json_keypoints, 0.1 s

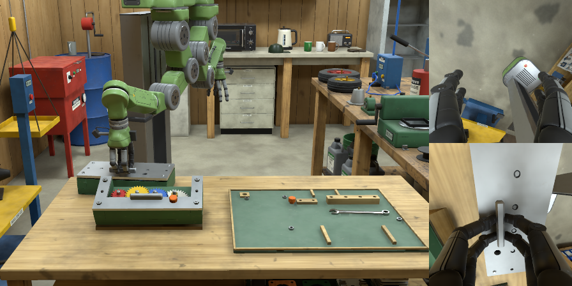R 32 -533 946, -2 11 -99, -17 98 11, 7, tips 18 -11 145, 18 11 146, -18 11 146, -18 -12 145. L 69 467 979, 0 0 -100, 65 -76 0, 126, tips 18 74 147, 18 -74 147, -18 -74 147, -18 74 147. Base. Camera 718 -1827 1498, -27 91 -31, 96 28 0
{"right": {"points": [34.2, -546.3, 1065.1, 34.5, -546.2, 944.3, 29.9, -520.1, 947.3], "thumb": [18.4, -11.4, 144.7], "index": [18.4, 11.2, 145.9], "middle": [-18.4, 11.0, 145.8], "ring": [-18.4, -11.7, 145.0]}, "left": {"points": [69.7, 466.8, 1098.6, 117.2, 411.7, 978.4, 21.5, 522.1, 978.8], "thumb": [18.4, 74.0, 146.6], "index": [18.4, -74.1, 146.5], "middle": [-18.4, -74.1, 146.5], "ring": [-18.4, 74.1, 146.5]}, "base": [0.0, 0.0, 0.000]}

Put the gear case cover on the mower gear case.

{"right": {"points": [34.1, -546.9, 1063.3, 33.8, -542.7, 943.0, 30.3, -523.2, 945.3], "thumb": [18.4, 20.8, 125.5], "index": [18.4, -38.7, 98.9], "middle": [-18.4, -38.9, 98.8], "ring": [-18.4, 34.5, 110.9]}, "left": {"points": [69.8, 466.9, 1098.5, 117.3, 411.9, 978.3, 21.6, 522.3, 978.7]}, "base": [0.2, 0.0, 0.000]}
